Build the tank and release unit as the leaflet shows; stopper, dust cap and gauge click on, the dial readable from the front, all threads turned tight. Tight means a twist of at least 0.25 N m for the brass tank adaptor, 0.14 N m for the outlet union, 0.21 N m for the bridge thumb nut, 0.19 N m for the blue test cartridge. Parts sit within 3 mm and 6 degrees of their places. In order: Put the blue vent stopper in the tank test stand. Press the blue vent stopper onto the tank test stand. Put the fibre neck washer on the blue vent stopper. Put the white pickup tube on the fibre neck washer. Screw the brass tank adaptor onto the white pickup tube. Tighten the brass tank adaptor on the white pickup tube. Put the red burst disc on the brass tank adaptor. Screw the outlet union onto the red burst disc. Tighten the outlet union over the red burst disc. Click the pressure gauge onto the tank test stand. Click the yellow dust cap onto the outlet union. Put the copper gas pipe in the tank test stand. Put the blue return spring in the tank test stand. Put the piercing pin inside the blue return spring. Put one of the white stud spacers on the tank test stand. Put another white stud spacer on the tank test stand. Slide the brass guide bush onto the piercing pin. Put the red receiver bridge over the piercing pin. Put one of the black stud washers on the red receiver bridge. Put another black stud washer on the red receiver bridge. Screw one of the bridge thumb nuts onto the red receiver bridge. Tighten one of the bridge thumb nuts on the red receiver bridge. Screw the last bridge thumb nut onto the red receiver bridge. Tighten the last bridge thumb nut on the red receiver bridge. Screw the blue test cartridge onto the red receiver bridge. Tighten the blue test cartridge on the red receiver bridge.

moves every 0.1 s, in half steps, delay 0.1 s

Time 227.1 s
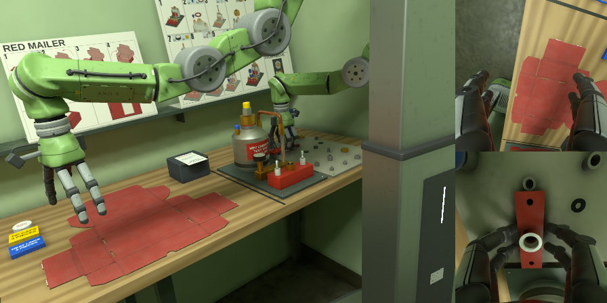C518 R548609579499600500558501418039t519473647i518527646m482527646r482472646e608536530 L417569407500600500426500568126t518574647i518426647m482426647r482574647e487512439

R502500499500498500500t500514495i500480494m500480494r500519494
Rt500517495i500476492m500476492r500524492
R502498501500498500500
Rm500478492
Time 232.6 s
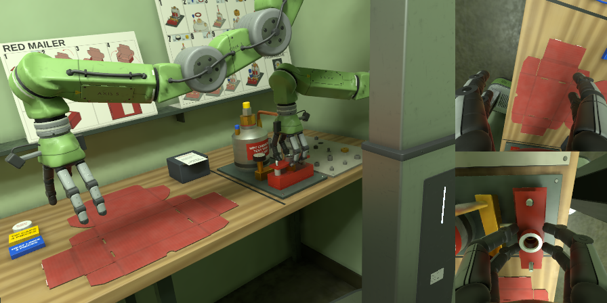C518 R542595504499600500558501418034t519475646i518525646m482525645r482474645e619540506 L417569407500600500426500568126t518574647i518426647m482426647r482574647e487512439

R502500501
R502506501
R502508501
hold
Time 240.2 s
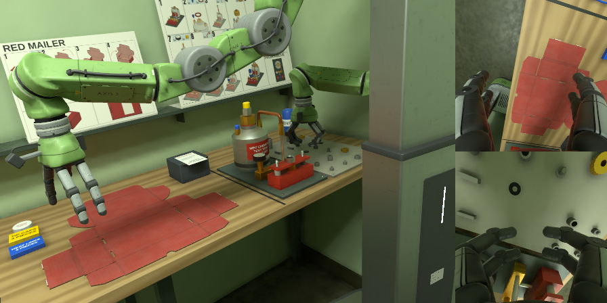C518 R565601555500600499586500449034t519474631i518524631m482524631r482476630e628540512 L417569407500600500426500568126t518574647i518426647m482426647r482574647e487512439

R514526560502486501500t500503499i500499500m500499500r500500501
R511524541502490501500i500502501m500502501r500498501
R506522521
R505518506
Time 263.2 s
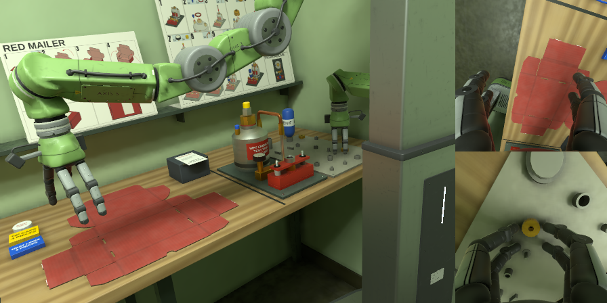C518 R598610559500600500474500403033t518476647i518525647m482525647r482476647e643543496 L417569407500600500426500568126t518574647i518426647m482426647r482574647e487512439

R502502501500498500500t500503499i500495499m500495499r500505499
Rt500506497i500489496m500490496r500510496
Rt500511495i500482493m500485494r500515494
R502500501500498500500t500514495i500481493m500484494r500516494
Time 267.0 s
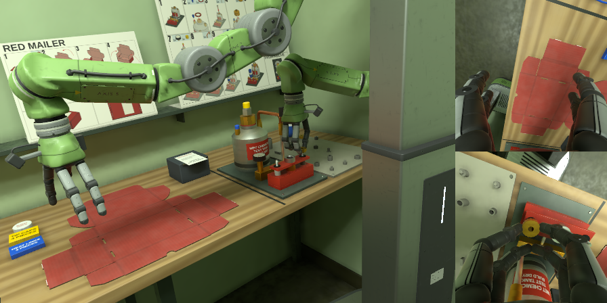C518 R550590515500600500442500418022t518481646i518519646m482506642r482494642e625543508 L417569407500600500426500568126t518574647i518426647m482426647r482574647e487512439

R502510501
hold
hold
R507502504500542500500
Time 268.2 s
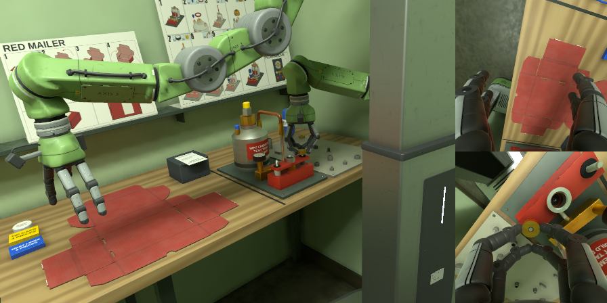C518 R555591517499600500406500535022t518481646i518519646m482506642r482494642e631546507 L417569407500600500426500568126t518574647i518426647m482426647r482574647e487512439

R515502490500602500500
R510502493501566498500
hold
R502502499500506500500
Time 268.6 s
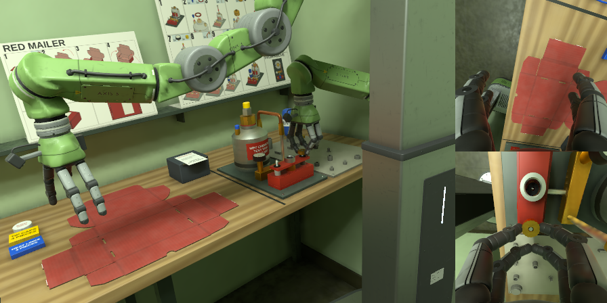C518 R557591515500600500440500580022t518481646i518519646m482506642r482494642e632546507 L417569407500600500426500568126t518574647i518426647m482426647r482574647e487512439

hold
hold
R502500501
hold
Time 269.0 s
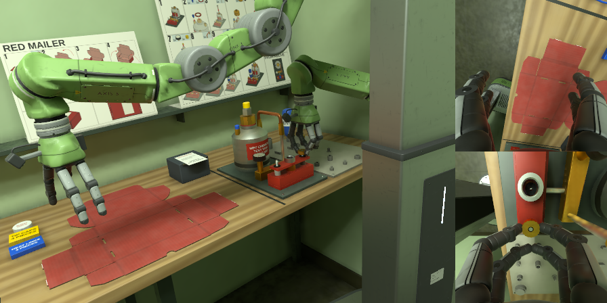C518 R557591515499600500441499580022t518481646i518519646m482506642r482494642e632546507 L417569407500600500426500568126t518574647i518426647m482426647r482574647e487512439

hold
hold
R502500501
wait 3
Rt500513496
Rt500506498i500490497m500498499r500502499
R502502499500498500500t500500499i500500501m500501500r500499500
Rt500499500i500501500m500502500r500498500
R502502499498498499500t500499500i500502500m500502500r500498500
R502502501500498500500t500498500i500501499m500502500r500497500
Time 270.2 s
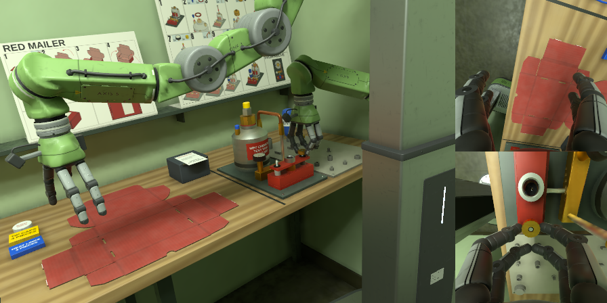C518 R557591515500600500440500580026t518480646i518521647m482508642r482493642e632546507 L417569407500600500426500568126t518574647i518426647m482426647r482574647e487512439

R502500501500498500500t500497500i500502499m500503500r500497500
R502500499500498500500t500496500i500504499m500510502r500489502
R502500499500498500500t500498500i500503500m500512503r500488503
R502500501m500511503r500489503
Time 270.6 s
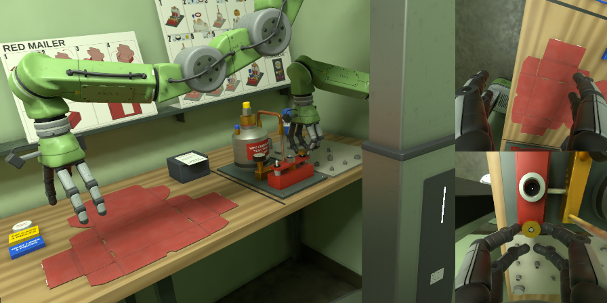C518 R557592515500600500439500579032t518476646i518524646m482515643r482486643e632546507 L417569407500600500426500568126t518574647i518426647m482426647r482574647e487512439

R501498502500490500500m500507502r500493502
R494494500500452500500
R486490498500408500500m500502501r500498501
R483488495500384500500
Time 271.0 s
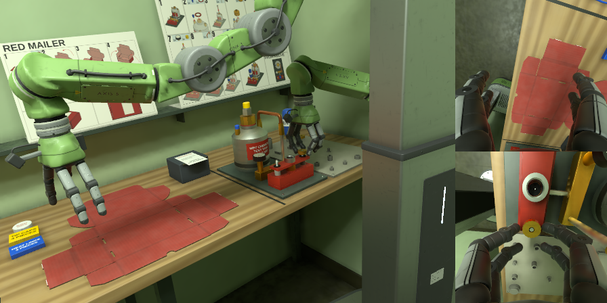C518 R556591515500600500423500563033t518476646i518525646m482523646r482477646e630546507 L417569407500600500426500568126t518574647i518426647m482426647r482574647e487512439

R486490492500380500500
R493494488500380500500r500499500
R500498487500380500500
R502498492499380502500
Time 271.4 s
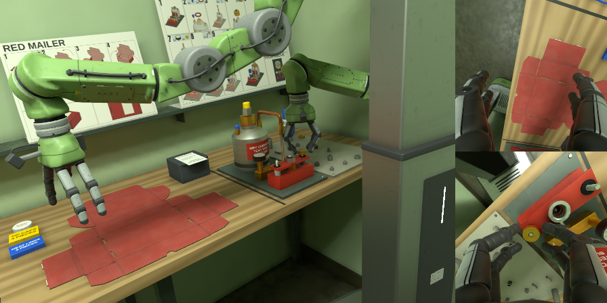C518 R553589513500600500401500484033t518476646i518525646m482524646r482476646e628544507 L417569407500600500426500568126t518574647i518426647m482426647r482574647e487512439

R503500497500380500500
R502500501500380500500
R502500501500380500500
R502498501500380500500
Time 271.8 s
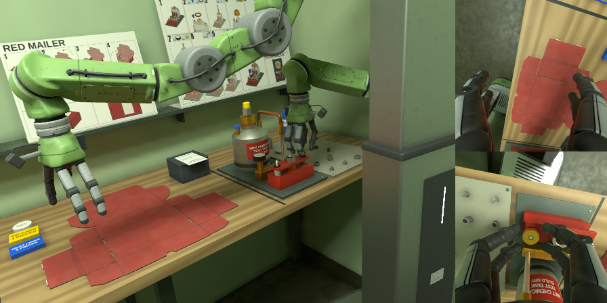C518 R553590513500600500447500415033t518476646i518525646m482524646r482475646e629543507 L417569407500600500426500568126t518574647i518426647m482426647r482574647e487512439

R502498501500380500500
R502500501500380500500
R502500501500380500500
R502500499500380500500
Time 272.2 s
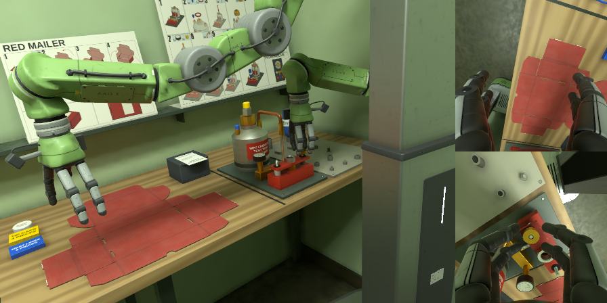C518 R553590513500600500529500404033t518476646i518525646m482524646r482475646e629541507 L417569407500600500426500568126t518574647i518426647m482426647r482574647e487512439

R502500499500380500500
R502502501500380500500
R502504501499380502500
R502508501499380502500
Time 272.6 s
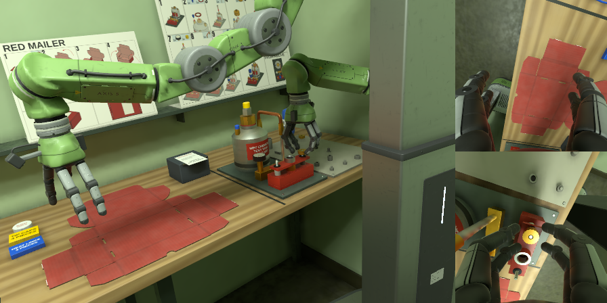C518 R553590513500600500591500459033t518476646i518525646m482524646r482475646e630539507 L417569407500600500426500568126t518574647i518426647m482426647r482574647e487512439

R502508501500388500500
R502504501500426500500
hold
R502500501
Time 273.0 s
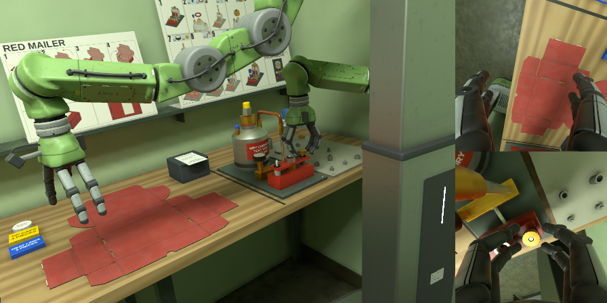C518 R553591513500600500597500522033t518476646i518525646m482524646r482475646e630538507 L417569407500600500426500568126t518574647i518426647m482426647r482574647e487512439

hold
Rt500502500i500498500m500498500r500502500
Rt500504500i500495500m500496500r500505500
Rt500504500m500496500
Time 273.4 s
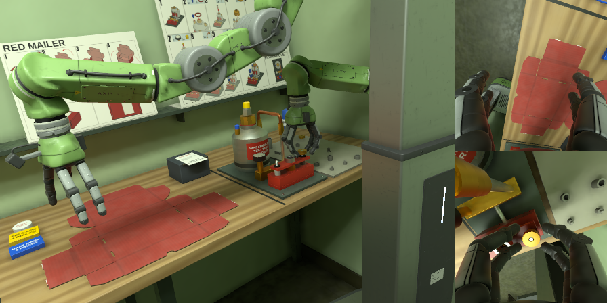C518 R553591513500600500597500522031t518477646i518524646m482523646r482476646e630538507 L417569407500600500426500568126t518574647i518426647m482426647r482574647e487512439

R502498499500502500500t500504500i500495500m500496500r500504500
Rt500504500i500495500m500496500r500504500
R502498501500504500500t500504500i500495500m500496500r500504500
Rt500504500i500495500m500496500r500504500
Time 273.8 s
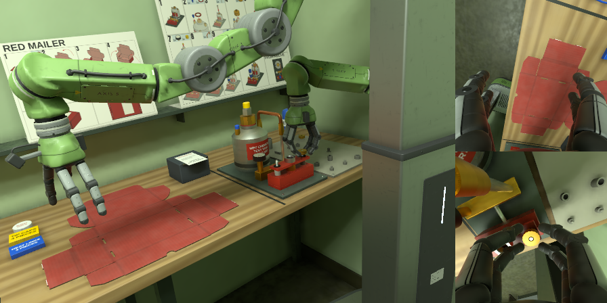C518 R553591512500600500598500521020t518482646i518518646m482518646r482482646e630538507 L417569407500600500426500568126t518574647i518426647m482426647r482574647e487512439

R502500501t500504500i500495500m500496500r500505500
R502500501500502500500t500504500i500495500m500496500
Rt500504500i500495500m500496500r500505500
R502500501500504500500t500504500i500495500m500496500r500505500
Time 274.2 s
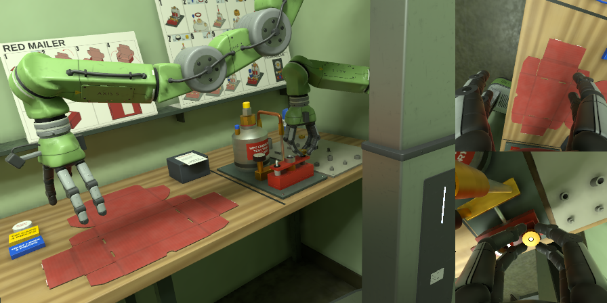C518 R553591513500600500598500519009t518488646i518512647m482514646r482487646e630538507 L417569407500600500426500568126t518574647i518426647m482426647r482574647e487512439

Rt500504500i500495500m500496500r500505500
R502498499500510500500t500504500i500495500m500496500r500505500
R502498499500546500500t500499500i500495500m500495500r500505500
R502500499500588500500m500495500r500505500
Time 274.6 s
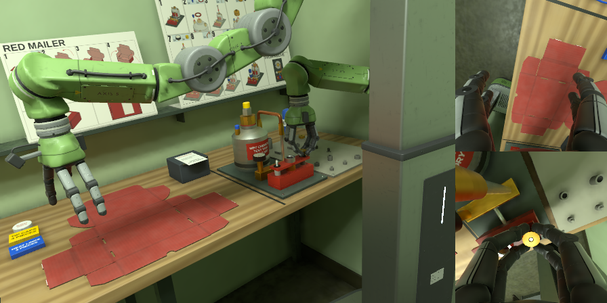C518 R553591513500600500599500513002t518491647i518508647m482510647r482491647e630538507 L417569407500600500426500568126t518574647i518426647m482426647r482574647e487512439

R502500501500610500500t500504498i500495497m500497498r500503498
R502500501500616500500t500509497i500490495m500491495r500509495
R502500501502616501500t500512495i500486492m500486492r500514492
R502498499502616501500i500486493
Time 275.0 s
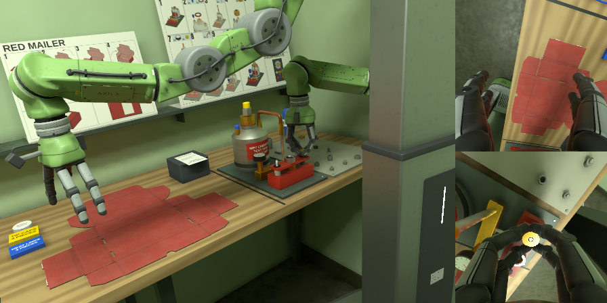C518 R553591513500600500580500440000t518492646i518505646m482507646r482494646e630541507 L417569407500600500426500568126t518574647i518426647m482426647r482574647e487512439

R502498501500616500500m500487494
R502498501500616500500
R502496501500616500500
R502496501500616500500
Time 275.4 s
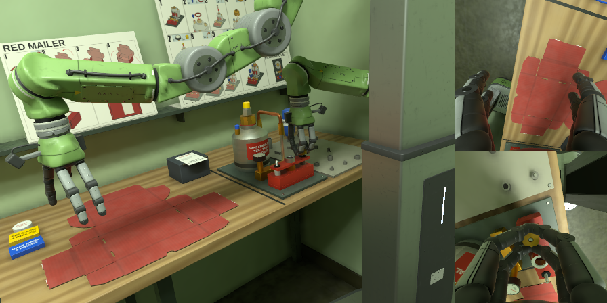C518 R553592513500600500511500401000t519495645i518502645m482505644r482496645e629542507 L417569407500600500426500568126t518574647i518426647m482426647r482574647e487512439

R502498501500616500500
R502498501500616500500
R502498501500616500500
R502496501500616500500
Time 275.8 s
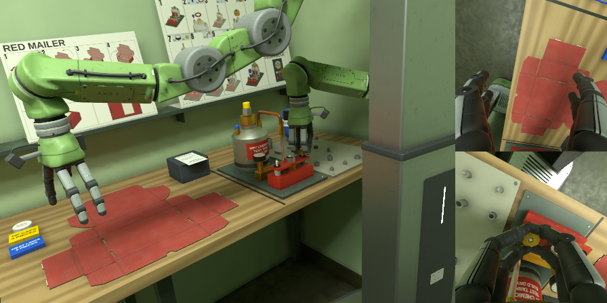C518 R553592513500600500435500424000t519495645i518502645m482505644r482496645e629544507 L417569407500600500426500568126t518574647i518426647m482426647r482574647e487512439

R502496501500616500500
R502498499500616500500
R502498499499616502500
R504496499500616500500
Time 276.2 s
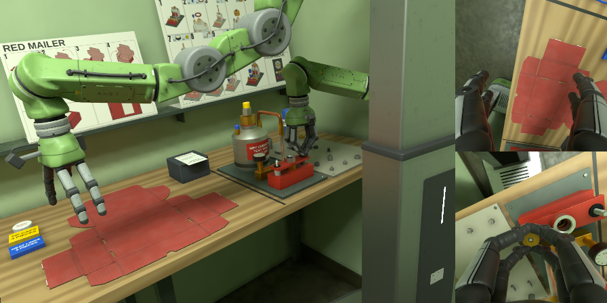C518 R553592513500600500400500496000t519495645i518502645m482505644r482496645e629545507 L417569407500600500426500568126t518574647i518426647m482426647r482574647e487512439

R504496499500616500500
R502498499500608500500
R502498499500570500500
R502496499500530500500
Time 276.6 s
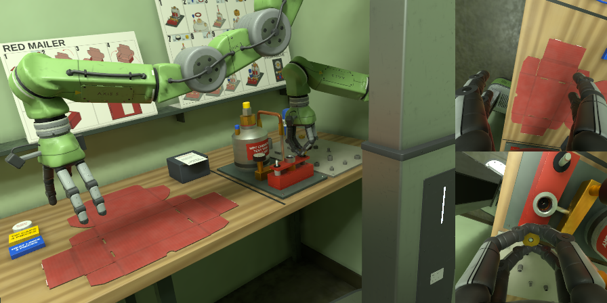C518 R553592513500600500426500567000t519496645i518502645m482505645r482497645e629546507 L417569407500600500426500568126t518574647i518426647m482426647r482574647e487512439

Rt499505498i500491495m500492496r500509496
Rt499504499i500493497m500494498r500506497
Ri500493496m500493497r500507496
R502498499500498500500t500501499i500498498m500497498r500503498
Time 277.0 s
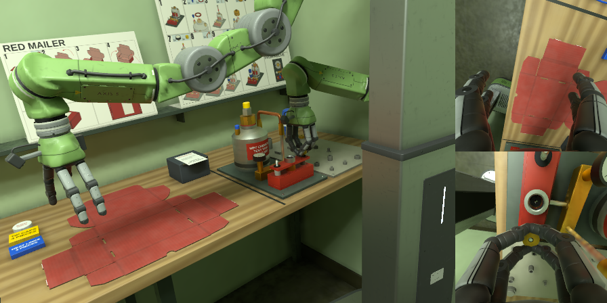C518 R553592513500600500430500571000t519495645i518502645m482505645r482496645e629546507 L417569407500600500426500568126t518574647i518426647m482426647r482574647e487512439

R502498499500496500500t500494500i500506500m500505500r500495500
R502498499500494500500t499489501i500512501m500510501r500489501
R502498499500488500500t499489502i500512502m500511502r500489502
R502498501500452500500i500511501m500510502r500489501
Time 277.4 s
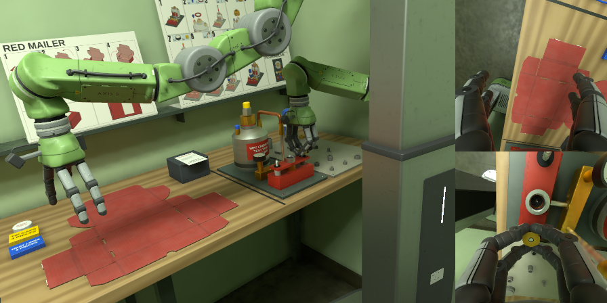C518 R553591513500600500428500569007t518487646i518510646m482511645r482489645e628546507 L417569407500600500426500568126t518574647i518426647m482426647r482574647e487512439

R502500501500412500500m500505501r500494501
R502500501499388502500t501500500i500501500m500501500r500499500
R504500499500384500500t500501500m500499500
R504500501500384500500r500502500
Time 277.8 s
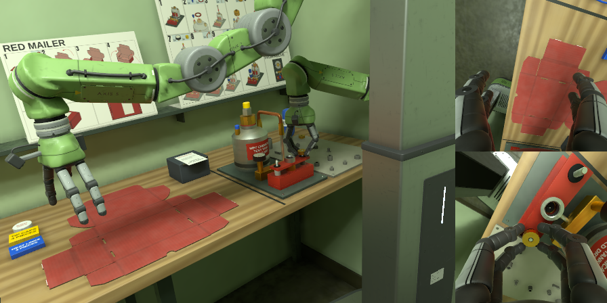C518 R553591513500600500401500514018t519483647i518517647m482517647r482483647e629545507 L417569407500600500426500568126t518574647i518426647m482426647r482574647e487512439

R502500501500384500500i500499500
R502500501500384500500
R501498498500382500500
R502498501500382500500
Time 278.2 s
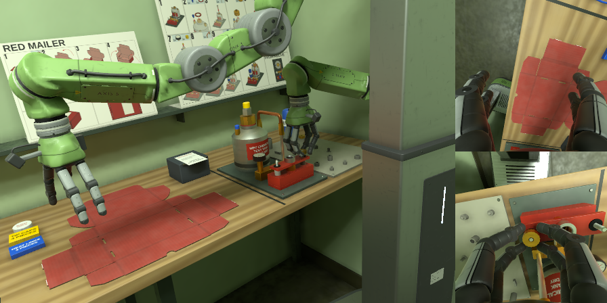C518 R553591513500600500422500437016t518484647i518516647m482516646r482484647e629544507 L417569407500600500426500568126t518574647i518426647m482426647r482574647e487512439

R502498501499384502500
R502500501499384502500
R502500499500384500500
R502500501500384500500
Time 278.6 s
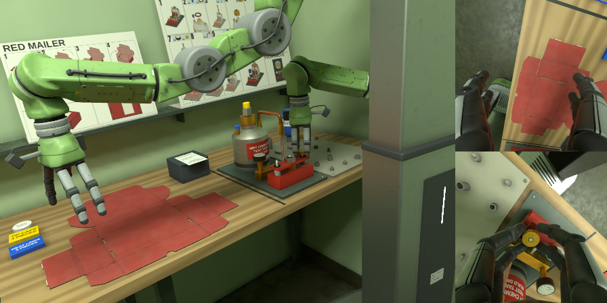C518 R553591513500600500494500400016t518484647i518516647m482516646r482484647e629543507 L417569407500600500426500568126t518574647i518426647m482426647r482574647e487512439

R502500501500384500500
R502498501500384500500
R502498499500382500500
R502498501499384502500
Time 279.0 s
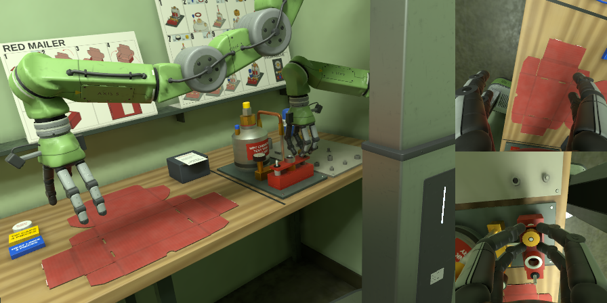C518 R553591513501600500569499428016t518484647i518516647m482516646r482484647e629541507 L417569407500600500426500568126t518574647i518426647m482426647r482574647e487512439

R502500501499384502500
R502500501499384502500
R502500499500392500500
R502500501500430500500
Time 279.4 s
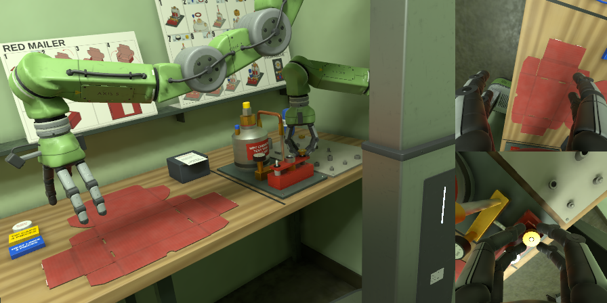C518 R553591512500600499600500501016t518484647i518516647m482516646r482484647e630539507 L417569407500600500426500568126t518574647i518426647m482426647r482574647e487512439

R502498501
hold
R502498501502500501500
R502500501
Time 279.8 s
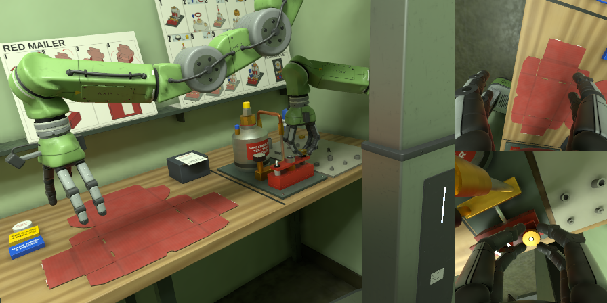C518 R553591513500600500597500522016t518484647i518516647m482516646r482484647e630539507 L417569407500600500426500568126t518574647i518426647m482426647r482574647e487512439

Re502492499
hold
hold
R502498501499502502500t500503500i500497500m500498500r500503500
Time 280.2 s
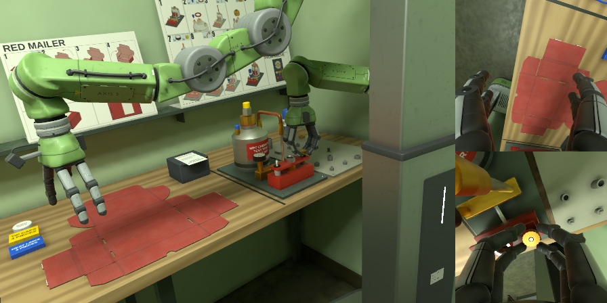C518 R553591513500600500597500523016t518484647i518516647m482516646r482484647e630538507 L417569407500600500426500568126t518574647i518426647m482426647r482574647e487512439

Rt500505500i500495500m500495500r500505500
R502500501500504500500t500505500i500495500r500505500
Rt500505500i500495500m500495500r500505500
R502500501500504500500t500505500i500495500m500495500r500505500
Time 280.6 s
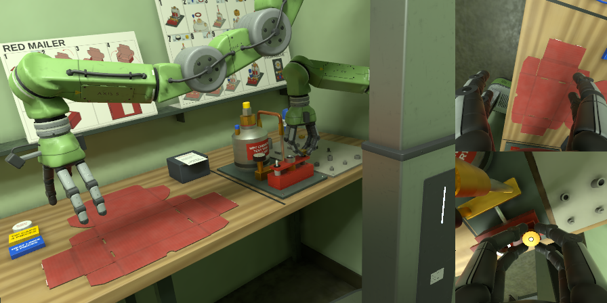C518 R553591513500600500598500521007t518489647i518512647m482512647r482489647e630538507 L417569407500600500426500568126t518574647i518426647m482426647r482574647e487512439

R502498499500504500500t500506500i500495500m500495500r500505500
R502500499500504500500i500500499m500495500r500501500
R502500499500510500500t500502499i500497499m500498499r500503499
R504500501500548500500t500505497i500491497m500493497r500508497
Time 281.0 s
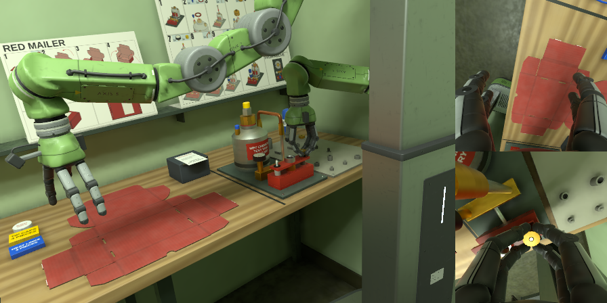C518 R553591513500600500598500518001t519493648i518510647m482509647r482491647e630538507 L417569407500600500426500568126t518574647i518426647m482426647r482574647e487512439

R504500501500588500500t500509495i500486494m500488494r500513494
R502500499500612500500t500511494i500484492m500485492r500516492
R502498499500616500500i500486493m500486493
R502498501499616502500t499510495
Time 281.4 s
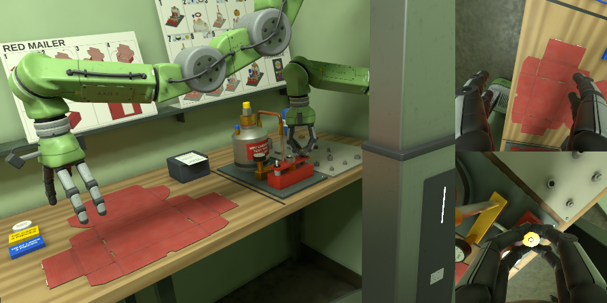C518 R553592513500600500591500458000t519494646i518506646m482506645r482495646e630540507 L417569407500600500426500568126t518574647i518426647m482426647r482574647e487512439

R502498501499616502500
R502498501500616500500
R502498499500616500500
R502498499500616500500
